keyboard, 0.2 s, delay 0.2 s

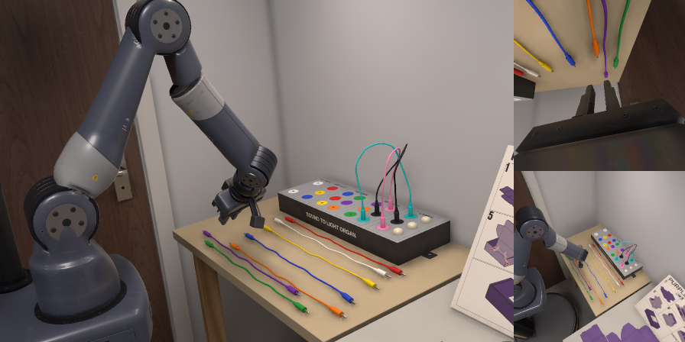R -121 479 1191, -38 70 61, -78 11 -62, 20. Base. Camera 554, -3 30 95, 99 11 0

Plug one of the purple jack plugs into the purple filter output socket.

> a15 f16 w11 e1 j2
